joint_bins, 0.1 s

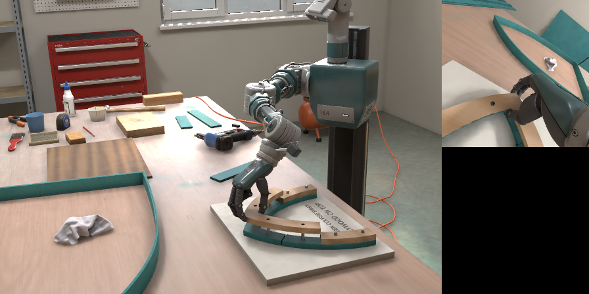R joints 92 -4 -95 38 58 -77 89, 761 45 75, 10 10 -99, 78 -63 1, 33, tips 15 23 125, 24 70 125, 7 71 125, -10 43 56, -22 42 51. Torso joints 547. Base. Camera 1848 657 684, -80 -51 -32, -53 85 -4

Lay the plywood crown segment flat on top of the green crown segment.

126 128 128 127 127 130 128 48 128 128 128 128 128 128 128 128 128 128 128 128 128 128 128 128 128 128 128
